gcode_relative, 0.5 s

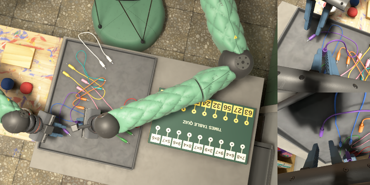R 825 -238 65, 18 50 -85, -94 35 0, 26. L 790 -158 87, -6 -64 -77, -100 9 0, 10. Base. Camera 801 86 1137, -13 0 -99, -1 100 0

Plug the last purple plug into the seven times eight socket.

T1 G91 G1 X0.7 Y1.3 Z-41.5 A0.2 B-0.1 C-7.6 S25.6
T2 G91 G1 X0.3 Y-0.2 Z-0.3 A0.0 B0.0 C0.0 S0.3
